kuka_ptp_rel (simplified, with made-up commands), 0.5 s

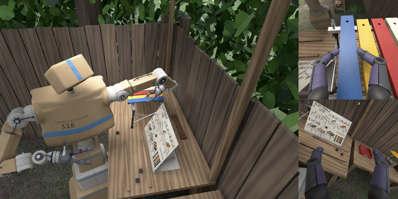R joints 20 38 -38 140 -42 -16 125, 274 2 292, 23 95 -22, 91 -13 39, 126, tips 0 -74 146, 0 74 147. L joints -4 105 -100 67 -60 84 8, -136 553 236, -22 -76 -61, -96 28 0, 42, tips 0 29 146, 0 -30 146. Torso joints 507. Base. Camera 980 22 1151, -72 35 -60, 44 90 1

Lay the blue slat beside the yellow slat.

L: PTP_REL {A1 -0.13, A2 -0.86, A3 0.64, A4 -0.54, A5 -0.10, A6 -0.60, A7 0.55}
L: GRIP(27.7)
